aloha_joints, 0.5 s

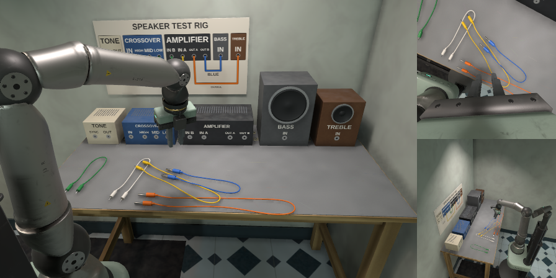R joints 39 -3 -1 111 12 68 -73, 364 -216 1000, 18 11 -98, 48 -88 -1, 22. Torso joints 362. Base. Camera -379 -356 1431, 87 5 -49, 4 -100 -3
[0.682, -0.051, -0.019, 1.938, 0.212, 1.194, -1.271, 0.20, 0.362, 0.000, 0.000, 0.000]

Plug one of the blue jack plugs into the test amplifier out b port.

[0.691, 0.251, 0.005, 1.976, 0.523, 1.089, -2.073, 0.20, 0.363, 0.000, 0.000, 0.000]
